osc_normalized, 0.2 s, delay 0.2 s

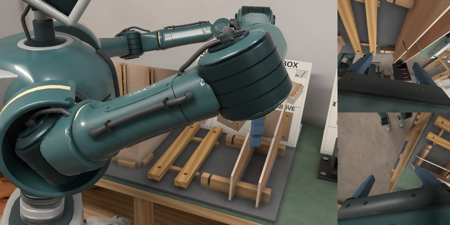R 405 -101 347, 0 0 -100, 0 100 0, 110. L 514 290 236, -3 -50 -86, 82 -51 27, 110. Base. Camera 114 -761 723, 18 88 -44, 98 -20 1

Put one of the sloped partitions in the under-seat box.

[0.000, 0.000, 0.000, 0.000, 0.000, 0.000, -1.00, 0.077, -0.106, 0.021, 0.163, -0.005, -0.009, -1.00, 0.000, 0.000, 0.000]
